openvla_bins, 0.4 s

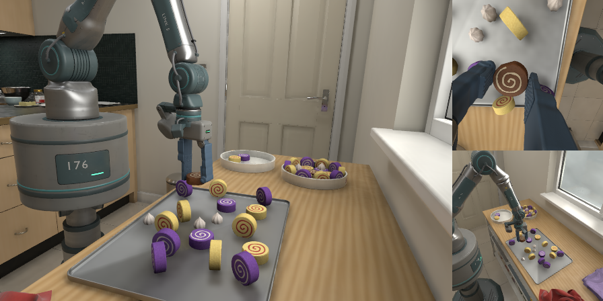R -100 65 771, -4 97 23, -85 -15 50, 49. Base. Camera 335, 3 -97 -23

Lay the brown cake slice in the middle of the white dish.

158 115 187 125 191 144 140 128 128 128
